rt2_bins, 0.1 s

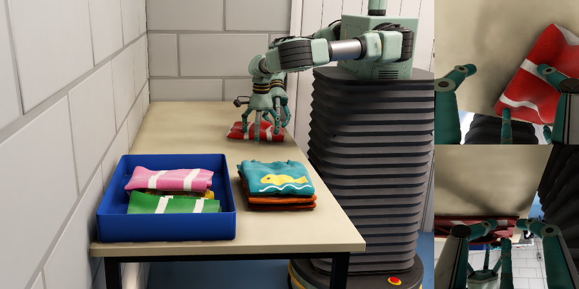R 346 -85 35, 8 66 -74, -79 50 36, 40, tips 0 -28 147, 24 14 146, -24 14 147. L 443 59 38, 0 0 -100, 69 -72 0, 116, tips 0 66 147, 57 -33 146, -57 -33 147. Base. Camera 722 1603 506, -8 -95 -31, -100 8 1

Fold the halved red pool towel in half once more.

0 129 131 128 128 128 128 183 128 128 128 128 128 128 128 128 128 128 128 128 128 128 128 47 128 128 128 128 128 128 128 128 128 128 128 128
